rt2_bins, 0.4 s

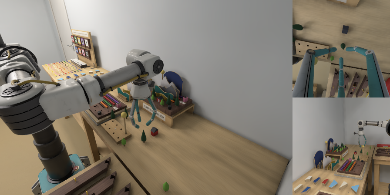R 365 -561 117, 0 1 -100, -32 -95 0, 38, tips 0 -25 199, 22 12 199, -22 13 199. Base. Camera 31 -996 554, 56 67 -48, 76 -65 -2

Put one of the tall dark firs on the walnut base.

0 129 125 123 128 129 128 201 128 128 128 128 128 128 128 128 128 128 128 128
